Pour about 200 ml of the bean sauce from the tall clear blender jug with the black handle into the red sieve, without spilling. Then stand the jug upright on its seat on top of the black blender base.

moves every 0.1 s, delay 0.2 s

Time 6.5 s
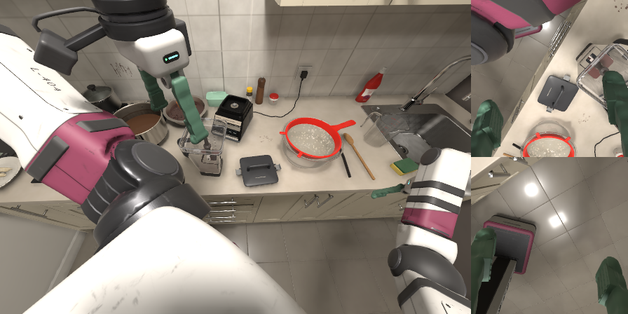C555 R624626290500600500574500432100e582588248 L473547301500600500427500568100e415507305

hold
R500502500 L500502500
R500508500e500509500 L500508500e500509500
R500517500e500518500 L500516500e500517499
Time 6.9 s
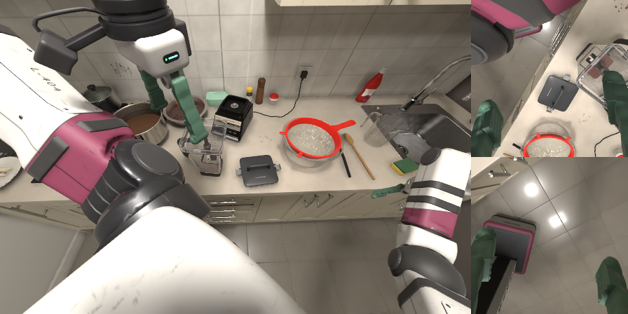C555 R624626290500600500574500432100e582587248 L473548301500600500426500568100e415507305

R500523500e500522500 L500523500e500523501
R500527500e499523499 L500527500e500525505
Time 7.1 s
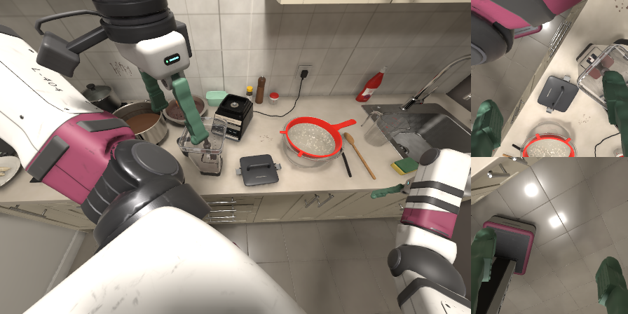C555 R624626290500600500574500432100e582588248 L473547301500600500427500568100e416507305

R500525500e499522499 L500525500e500524504
R500521500e500521500 L500521500e500521501
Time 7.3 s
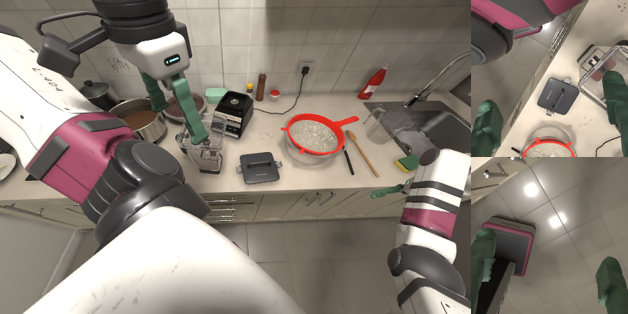C555 R624627290500600500574500432100e582588248 L473549301500600500426500568100e415508306

R500519500e500520500 L500519500e500520499
R500519499e500520500 L500519499e500520499
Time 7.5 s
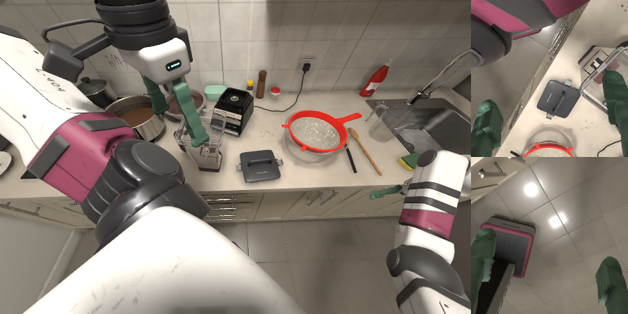C555 R624628290500600500574500432100e582588248 L473549301500600500427500568100e415508306

R500518499e501519500 L500518499e500519498
R500513500e501518500 L500513500e500515494
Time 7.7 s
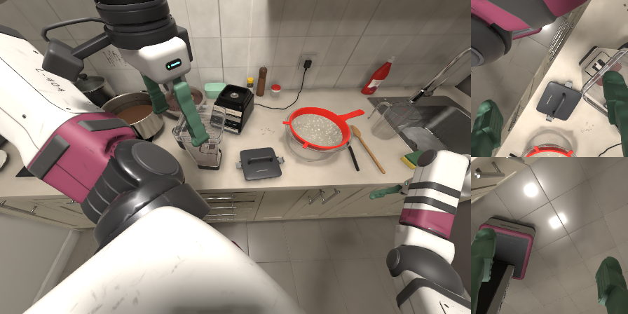C555 R624627290500600500574500432100e582587248 L473549301500600500426500568100e415507306

hold
hold
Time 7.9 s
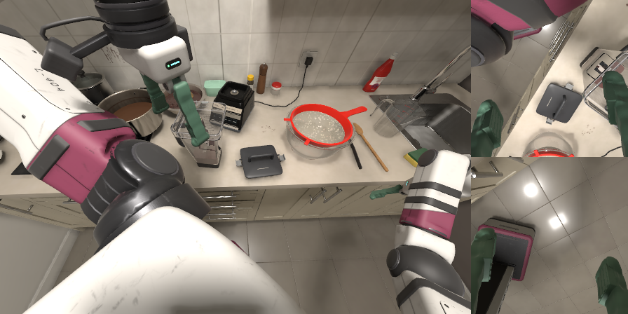C555 R624626290500600500574500432100e582588248 L473548301500600500426500568100e415507305

hold
hold
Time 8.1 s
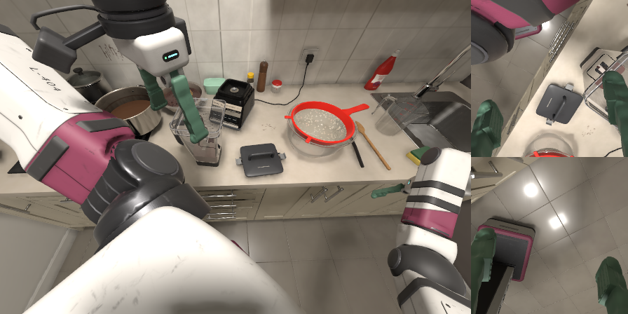C555 R624626290500600500574500432100e582588248 L473547301500600500426500568100e415507305

hold
L507502501500497497460
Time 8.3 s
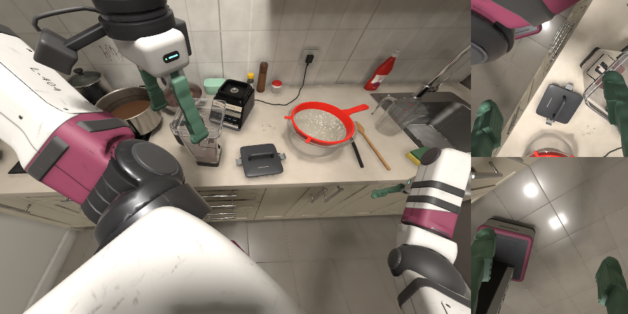C555 R624626290500600500574500432100e582588248 L473547301500600500427500568100e416507305

L515504501499494494460
L523506502499491490460
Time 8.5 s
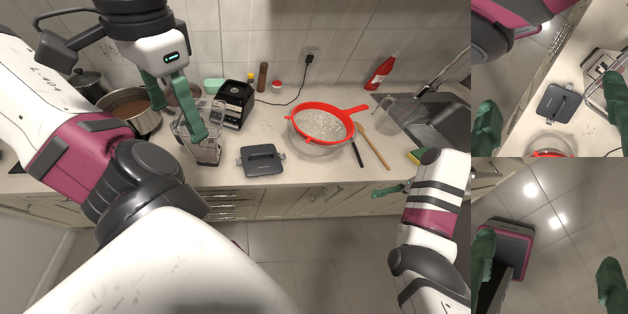C555 R624626290500600500574500432100e582588248 L475547301502600500425501566100e416507305

L529508502499489488500
L533509503499488485500
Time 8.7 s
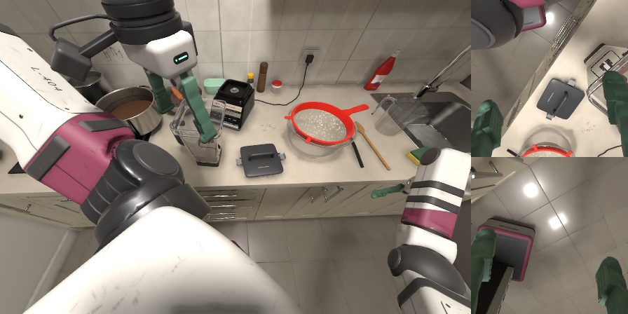C555 R624626290500600500574500432100e582588248 L479549302508600499421507561100e416506305

L536509504498486483500
L536509505498486483460
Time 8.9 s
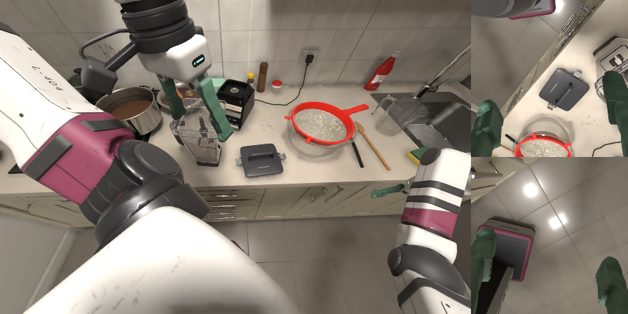C555 R624626290500600500574500432100e582588248 L488551303521598500416518552094e417505305

L535508506498486483460
L534507508498486483500
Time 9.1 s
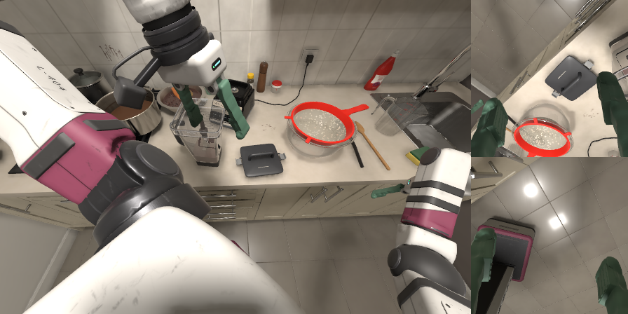C555 R624626290500600500574500432100e582588248 L496554304532595501414529542078e418505305

L532507510498485483500
L531506511497485483500
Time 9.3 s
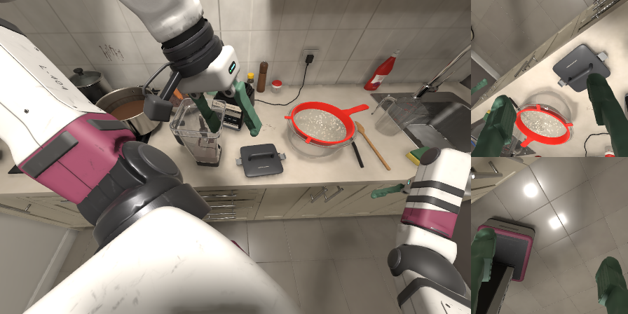C555 R624626290500600500574500432100e582588248 L501555305541591503414537535064e419504306

L530505513496486483500
L529504514495487483500
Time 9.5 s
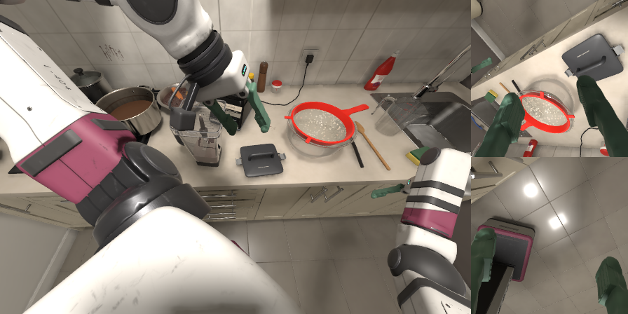C555 R624626290500600500574500432100e582588248 L510557309553584507417551521051e420503306

L528502514495488482500
L527500513494489482500
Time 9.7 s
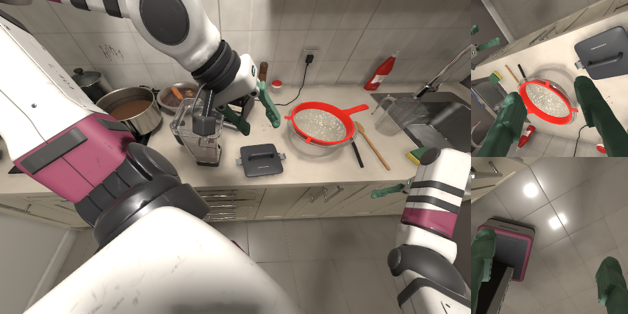C555 R624626290500600500574500432100e582588248 L516558312562577510422562511051e422502307

L526498512493490482500
L524497512493491481500
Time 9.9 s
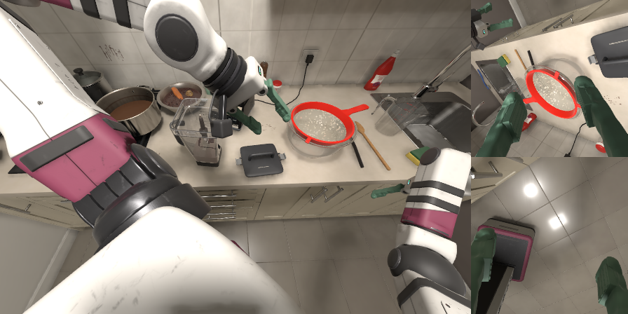C555 R624626290500600500574500432100e582588248 L520558314569571511428569504051e425501308

L521496512493492480500
L517497512492493481500
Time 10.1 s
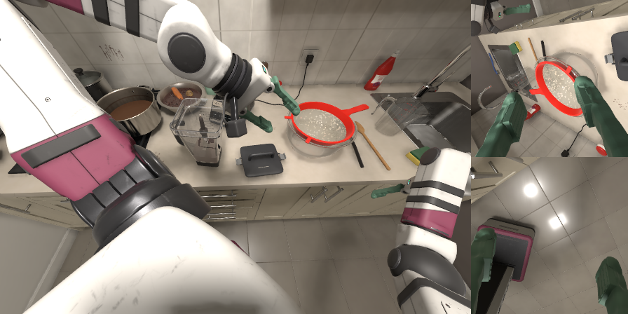C555 R624626290500600500574500432100e582588248 L525557317578562513438578496051e428500310

R500500500 L512501511491495481500e506511516
L504507510491495481500e494529525
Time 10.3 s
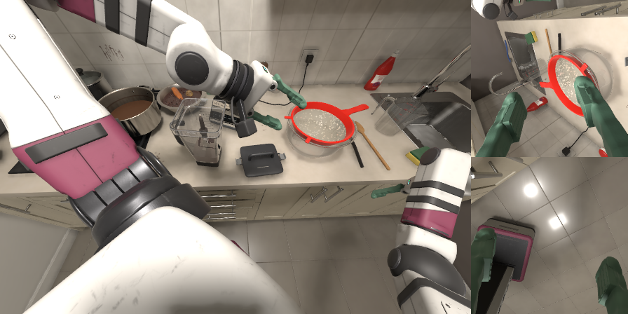C555 R624626290500600500574500432100e582588248 L529557319585551514450586488051e430500312

L496512510492495482500
L485516507492495482500
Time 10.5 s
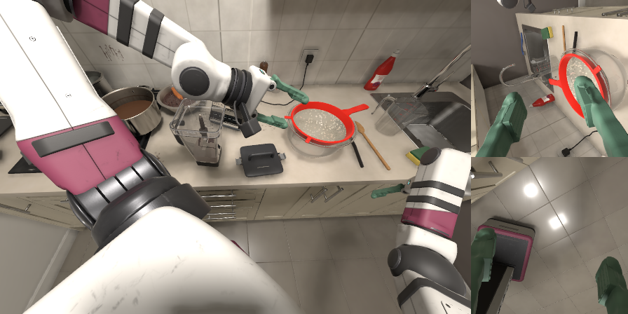C555 R624626290500600500574500432100e582588248 L530559322592537514467592478051e428506317

L476519500491495482500
L469517497491494482500
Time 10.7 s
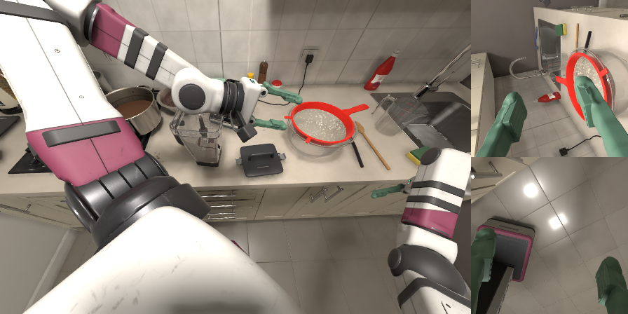C555 R624626290500600500574500432100e582588248 L526563323596524515481594471051e426514321

L466513496493492482500e456559488
L464510496494490483500e463547479
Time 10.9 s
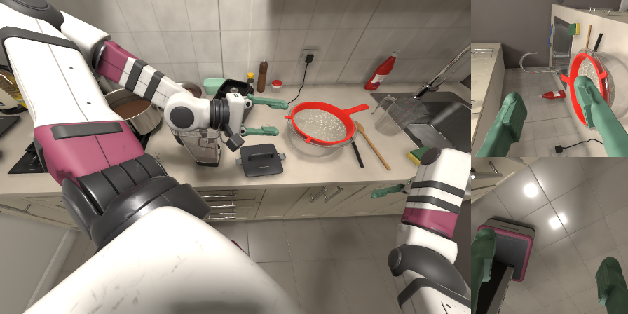C555 R624626290500600500574500432100e582588248 L521566322597515518492594466051e417527322

L464508497494490484500e467536473
L465507497494489484500e466535463
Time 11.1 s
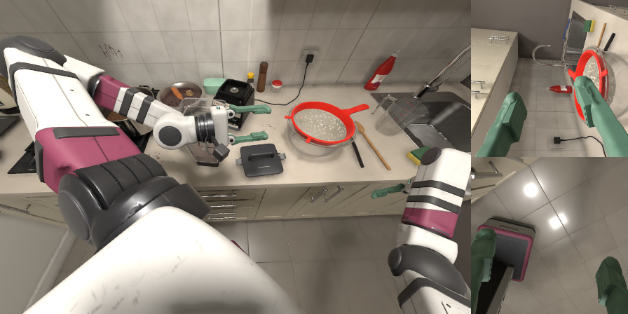C555 R624626290500600500574500432100e583588248 L511568322596499527512591461051e409538317

L464507497494488484500e468536455
L464508497494488484500
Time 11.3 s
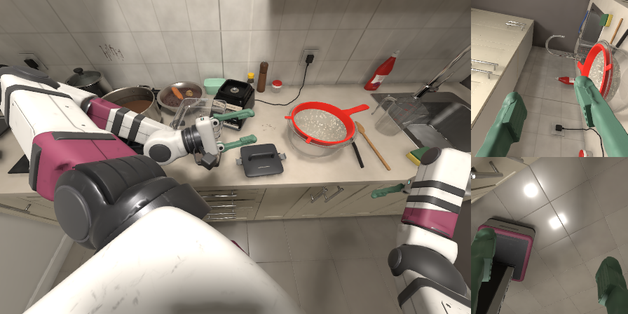C555 R624626290500600500574500432100e582587248 L503569321593489536527587459051e401546309

L463510496494489484500
L463515495494489485500
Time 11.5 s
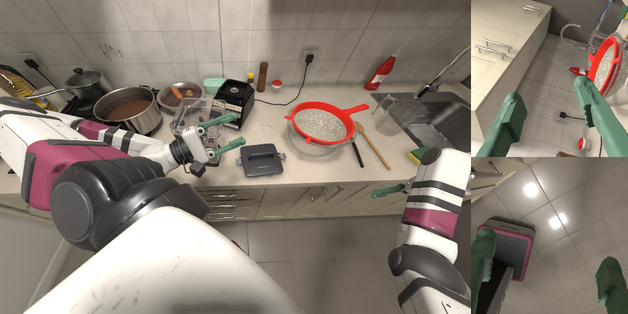C555 R624626290500600500574500432100e582588248 L496571320588481543538583458051e395554297

L464520494493488485500
L466525495491489485500
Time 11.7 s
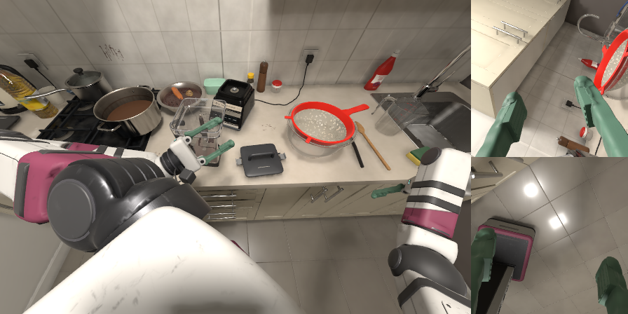C555 R624626290500600500574500432100e583588248 L486575319579471554554574459051e391560284

L467529496490490485500
L468532499490489485500
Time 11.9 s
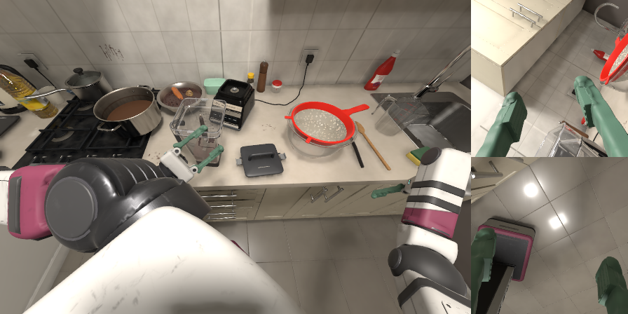C555 R624626290500600500574500432100e583588248 L480579318573467560563566460051e391567269

L469533502490489485500
L469533507489490485500
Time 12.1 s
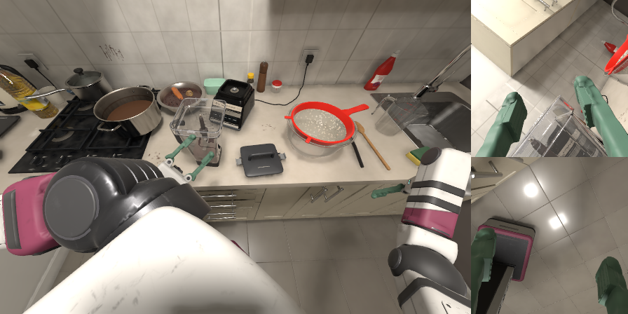C555 R624626290500600500573500432100e582588248 L471587317560463571576553462051e393572257

L468532511489490485500
L467530515490489484500
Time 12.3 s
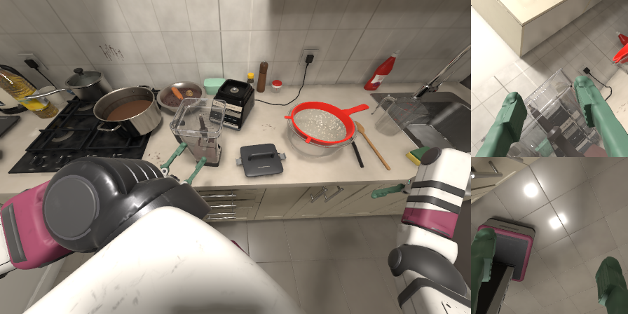C555 R624626290500600500574500432100e582588248 L465593318553463576582544464051e397577249

L466529517490488484500
L465529520490488485500
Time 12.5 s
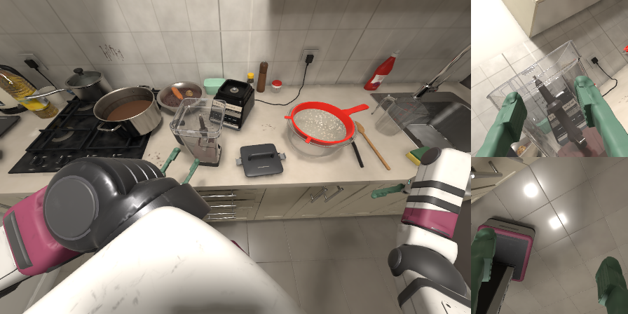C555 R624626290500600500574500432100e582588248 L456601322539463584591527469051e400581246

L464528524490488485500
L467524525490489487500
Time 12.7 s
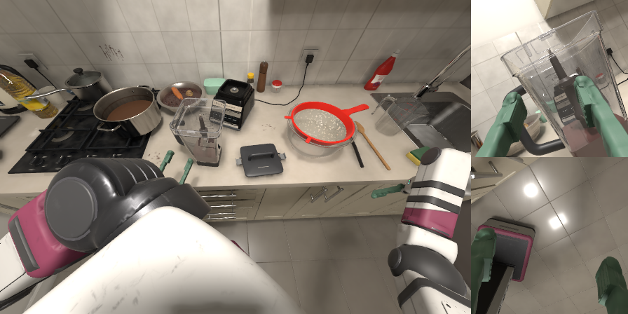C555 R624626290500600500574500432100e582588248 L450605325531465588595518474051e402584245

L472520524491491489500
L479515519493493491500
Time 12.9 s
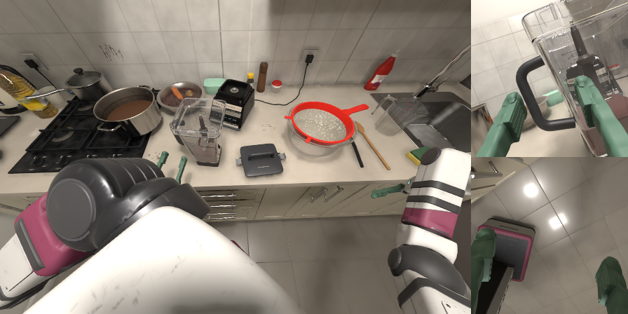C555 R624626290500600500574500432100e582588248 L443611330520468593598507481051e403587247

L486510514495495494500
L493505508497498497500
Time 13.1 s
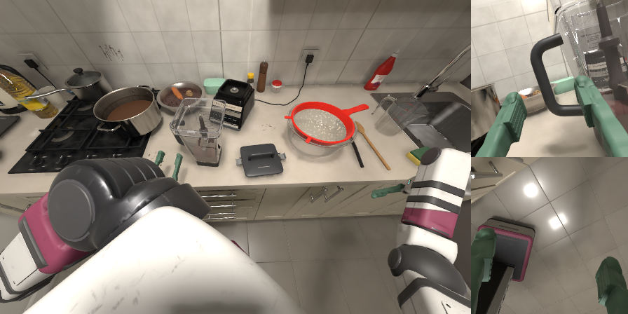C555 R624626290500600500574500432100e582588248 L438614334514472595599499486051e403588249

L498502503
hold
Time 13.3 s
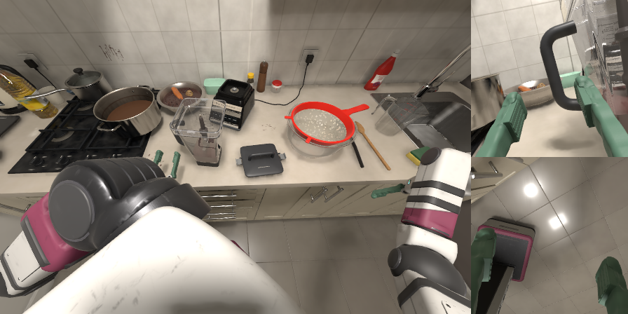C555 R624626290500600500574500432100e582588248 L436616336511474596599496487051e403588250

hold
L502498507
L503496515499500500500
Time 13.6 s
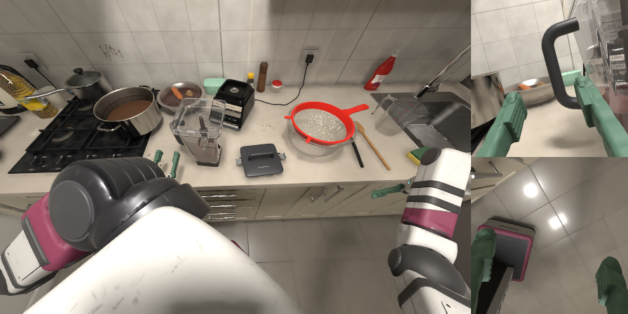C555 R624626290500600500574500432100e582588248 L436616336511474596599496487051e403588250

L504493523496500500500
L505492528494500500500
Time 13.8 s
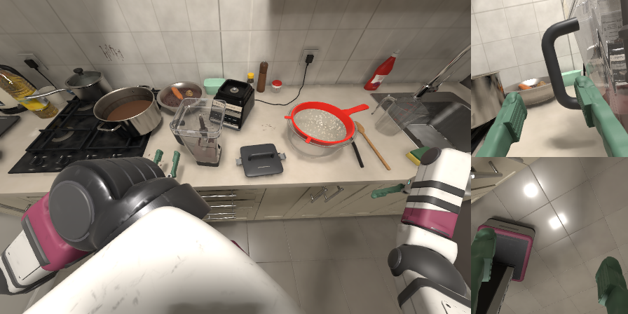C555 R624626290500600500574500432100e582588248 L437615340511474596599496487051e402589253

L506492529492500501500
L506493528490500501500
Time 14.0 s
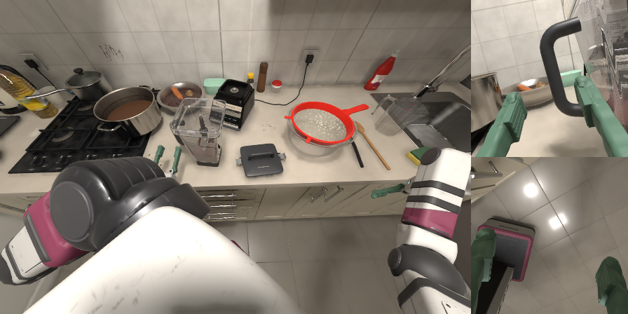C555 R624626290500600500574500432100e582588248 L437613344511478597599495487051e401588257

L505495524489500501500
L504497519490500502500
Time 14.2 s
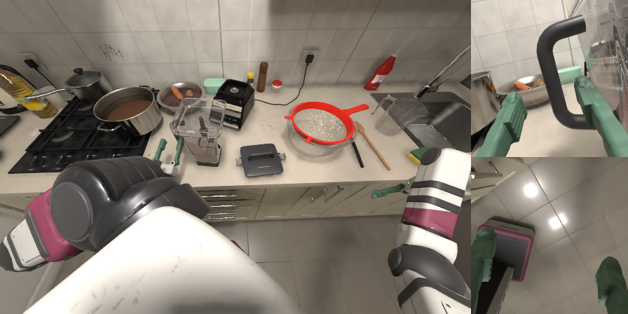C555 R624626290500600500574500432100e582588248 L439611352512486598599495488051e399586262

L502499514492500501500
L502500510494500501500
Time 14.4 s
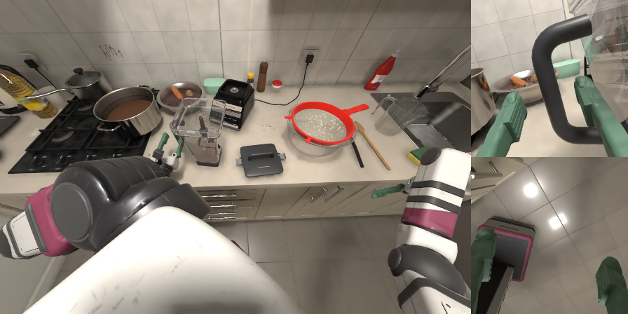C555 R624626290500600500574500432100e582588248 L440611356512494599599496488051e397584266

L501500505
L500499501499499500500
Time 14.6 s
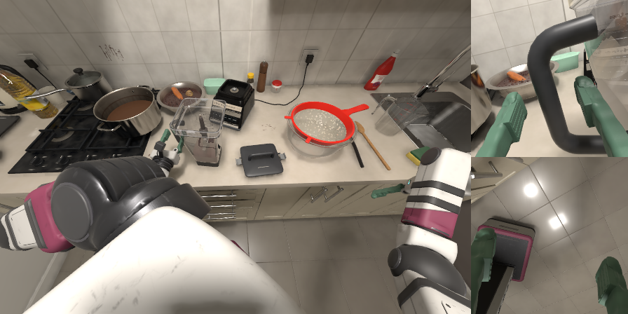C555 R624626290500600500574500432100e582588248 L440611359512499599599496488051e397582268

hold
L500500500500500500460
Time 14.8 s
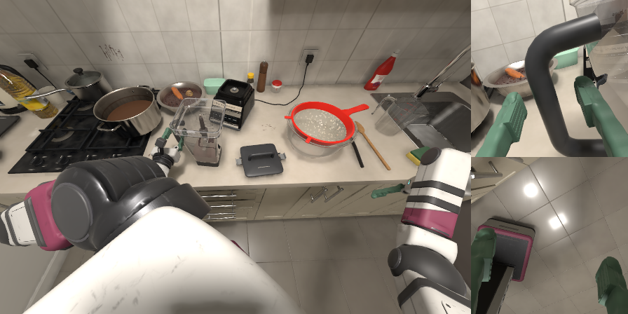C555 R624626290500600500574500432100e582588248 L440611359512500599599496488051e397582268

L500500500500500500460
L500500500500500500460
